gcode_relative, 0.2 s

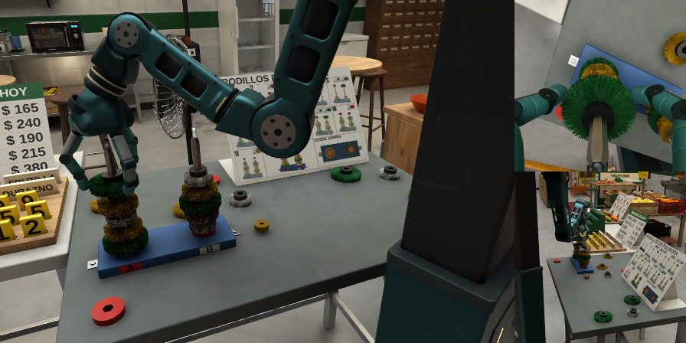R 384 246 171, 0 0 -100, -46 -89 0, 78, tips 0 -50 152, 40 23 152, -40 23 152. Base. Camera -216 447 452, 67 -61 -42, -67 -74 -2

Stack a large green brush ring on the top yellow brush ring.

G91 G1 X0.0 Y0.0 Z0.0 A0.0 B0.0 C0.0 S80.8
M100 (thumb) 0.0 -4.6 0.3
M100 (index) 3.8 2.6 0.5
M100 (middle) -3.7 2.6 0.5
